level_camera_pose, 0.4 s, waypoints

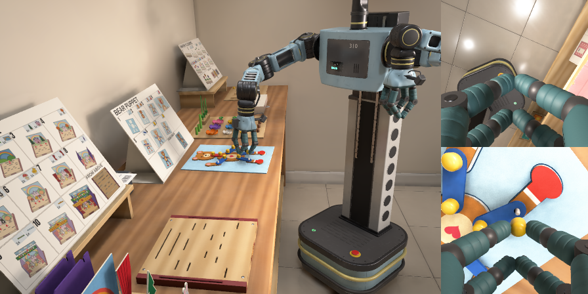R 51 507 1246, -10 99 -6, 49 0 -87, 11, tips 19 -10 131, 19 17 131, -19 7 130, -19 -6 130. L 506 339 1050, 0 100 0, -98 0 -20, 0, tips 19 7 130, 19 -7 131, -19 -8 131, -19 5 130. Base. Camera 1343, -3 37 93, 100 7 0
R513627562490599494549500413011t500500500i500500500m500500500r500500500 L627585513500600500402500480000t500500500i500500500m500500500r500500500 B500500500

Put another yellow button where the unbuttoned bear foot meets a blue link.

R513629562489599494549500413000t500504498i500494497m500496498r500504498 Lt500498500i500503498m500503499r500496498
